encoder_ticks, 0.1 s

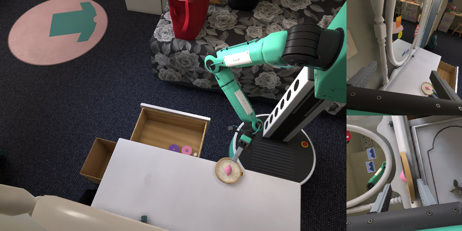R joints -27 43 -42 109 -84 -70 30, 342 -337 775, 94 -32 -11, -10 4 -99, 52. L joints 71 29 -38 123 -107 73 16, 520 -1 1347, 41 -81 -41, -90 -43 -6, 110. Torso joints 712. Camera 717 -491 1828, -45 -16 -88, -27 96 -4
1743,2539,1572,3288,1089,1255,2386,52,2859,2377,1613,3447,836,2873,2235,110,712

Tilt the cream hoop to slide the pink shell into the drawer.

1742,2540,1572,3288,1089,1255,2387,12,2859,2377,1613,3447,836,2873,2235,110,712
